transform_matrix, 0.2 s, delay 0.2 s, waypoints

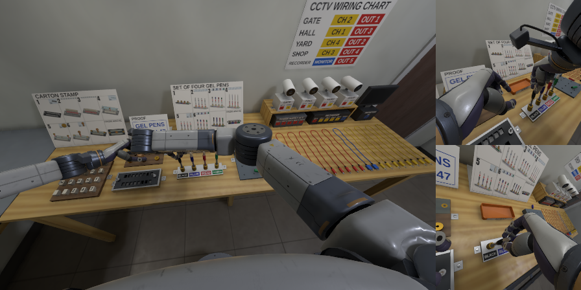R 540 121 137, 0 0 -100, 77 -64 0, 5, tips 14 36 124, 24 57 125, 6 55 125, -10 43 56, -22 42 51. L 533 249 175, 3 -73 -68, -92 24 -30, 10, tips 15 -29 124, 15 -64 125, 7 -44 74, -10 -40 66, -21 -39 60. Base. Head -7 49. Camera 128 -9 657, 66 -8 -75, -12 -99 0
right matrix: 0.637 0.771 0.002 0.540 0.771 -0.637 0.000 0.121 0.001 0.001 -1.000 0.137; gripper: 0.005; thumb: 0.014 0.036 0.124; index: 0.024 0.057 0.125; middle: 0.006 0.055 0.125; ring: -0.010 0.043 0.056; little: -0.022 0.042 0.051
left matrix: -0.386 -0.922 0.029 0.533 -0.636 0.243 -0.732 0.249 0.668 -0.301 -0.681 0.175; gripper: 0.010; thumb: 0.015 -0.029 0.124; index: 0.015 -0.064 0.125; middle: 0.007 -0.044 0.074; ring: -0.010 -0.040 0.066; little: -0.021 -0.039 0.060
base: 0.000 0.000 0.000
head: -0.120 0.849

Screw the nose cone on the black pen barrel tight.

right matrix: 0.635 0.773 0.000 0.540 0.773 -0.635 0.002 0.122 0.002 -0.002 -1.000 0.137; gripper: 0.018; thumb: 0.015 0.030 0.125; index: 0.024 0.062 0.125; middle: 0.006 0.063 0.125; ring: -0.010 0.040 0.060; little: -0.022 0.041 0.054
left middle: 0.006 -0.044 0.073
base: 0.000 0.000 -0.001
